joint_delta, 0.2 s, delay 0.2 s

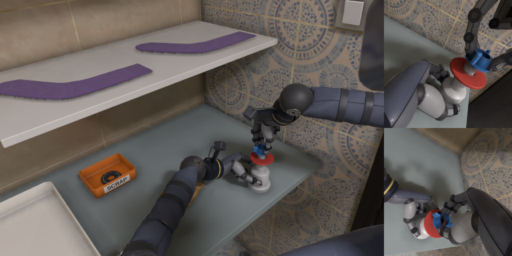R joints 87 21 -88 88 -124 70 -120, 625 -13 153, 0 0 -100, 98 21 0, 22, tips 16 26 125, 25 64 125, 7 63 125, -10 43 56, -22 42 51. L joints 41 17 -39 66 90 -47 9, 628 -7 43, -24 -84 -50, -96 28 0, 47, tips 15 -15 124, 24 -76 126, 6 -77 125, -9 -40 60, -21 -39 54. Torso joints 620. Base. Camera -72 189 674, 84 0 -54, -4 -100 -5

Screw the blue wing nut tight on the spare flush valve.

R490500494497489490504488t500499500i500500500m500500500r500500500l501499501 L500498500495501500496485t502468492i498518496m500516496r500500498l500499498
